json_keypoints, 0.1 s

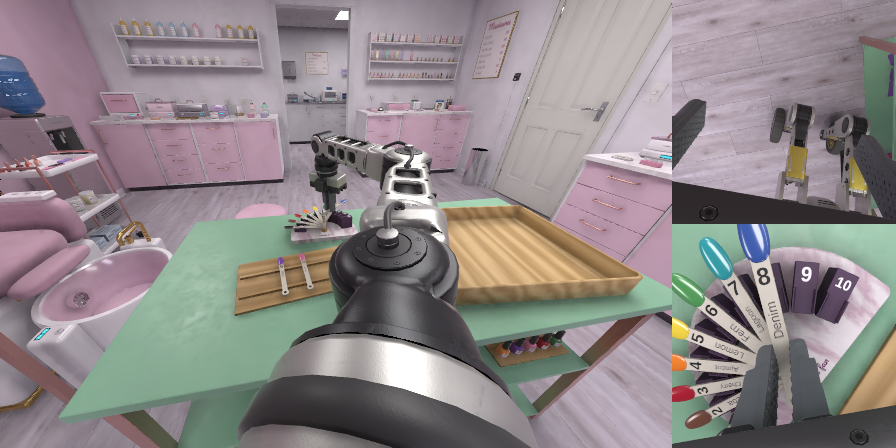R 248 -732 93, -4 -10 -99, -94 35 0, 11. L 440 260 354, 0 0 -100, 0 -100 0, 110. Base. Head -76 31. Camera 62 -87 432, 21 -83 -52, -97 -25 0
{"right": {"points": [251.9, -720.1, 212.3, 262.1, -737.1, 92.9, 233.3, -726.3, 92.9]}, "left": {"points": [439.7, 260.5, 474.1, 439.7, 195.5, 354.2, 439.7, 325.5, 354.1]}, "base": [0.0, 0.0, 0.000], "head": [-1.321, 0.543]}

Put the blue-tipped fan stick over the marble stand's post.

{"right": {"points": [251.9, -719.8, 209.7, 257.0, -735.2, 90.4, 238.3, -728.2, 90.4]}, "base": [-0.2, 0.0, 0.000], "head": [-1.318, 0.542]}
